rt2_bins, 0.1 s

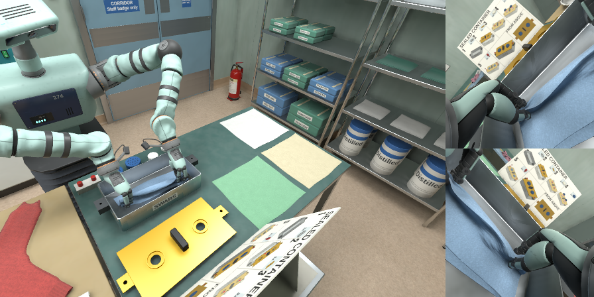R 547 76 865, 7 0 -100, 100 1 7, 1, tips 13 29 106, 21 41 105, 3 45 106. L 563 261 868, 8 0 -100, -100 -1 -8, 1, tips 13 -30 106, 20 -42 105, 3 -44 106. Base. Camera 1083 -24 1517, -56 52 -65, 64 76 6

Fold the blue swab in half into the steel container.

0 127 128 132 128 128 128 255 128 128 128 128 128 128 128 128 128 127 128 131 128 128 128 255 128 128 128 128 128 128 128 128 128 128 128 128
